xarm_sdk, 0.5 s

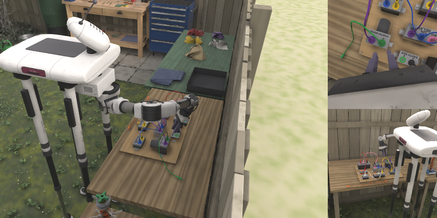R 608 118 962, -36 -22 -90, -52 86 0, 26. Base. Camera 868 -1113 1984, -21 79 -57, 96 29 4
arm.set_servo_cartesian([608.4, 118.2, 961.8, -179.7, -25.2, -149.1])
arm.set_gripper_position(202)
base.move(0.0, 0.0, 0.0)

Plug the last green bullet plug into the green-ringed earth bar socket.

arm.set_servo_cartesian([614.7, 99.6, 982.9, -179.7, -9.4, -149.5])
arm.set_gripper_position(207)
base.move(0.1, -0.1, 0.0)
